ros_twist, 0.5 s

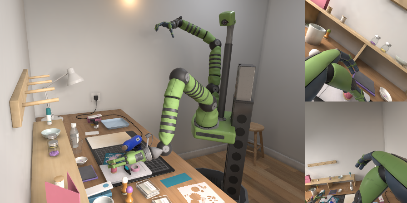R 455 -63 736, -12 75 -65, 83 43 35, 118, tips 15 -28 141, 23 110 144, 6 110 144. L 444 812 81, 91 -11 -40, -15 -99 -7, 76, tips 15 6 144, 23 -86 144, 6 -85 144. Camera -25 1706 641, 29 -92 -25, -95 -31 3

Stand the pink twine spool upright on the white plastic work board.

right_twist: {linear: {x: -0.001, y: -0.001, z: 0.000}, angular: {x: 0.00, y: 0.00, z: 0.00}}
right_gripper: {position: 0.118}
right_thumb: {thumb_x: 0.000, thumb_y: 0.000, thumb_z: 0.000}
right_index: {index_x: 0.000, index_y: 0.000, index_z: 0.000}
right_middle: {middle_x: 0.000, middle_y: 0.000, middle_z: 0.000}
left_twist: {linear: {x: -0.042, y: -0.062, z: 0.103}, angular: {x: 0.06, y: 0.46, z: -0.01}}
left_gripper: {position: 0.102}
left_thumb: {thumb_x: 0.000, thumb_y: 0.012, thumb_z: -0.002}
left_index: {index_x: 0.001, index_y: -0.012, index_z: 0.000}
left_middle: {middle_x: 0.000, middle_y: -0.014, middle_z: 0.000}
